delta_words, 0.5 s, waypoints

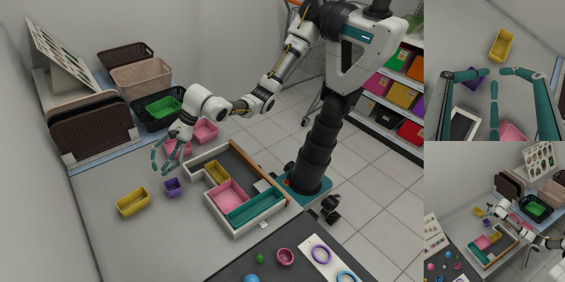R -182 717 577, -48 80 -36, -60 0 80, 23, tips 0 -18 199, 16 9 199, -15 9 199. Base. Camera 829, 0 70 71, 100 0 0

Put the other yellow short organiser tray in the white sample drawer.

R left 104 down 21 near 48 ccw 3 open 1t500500499i500500500m500501500 B500500500
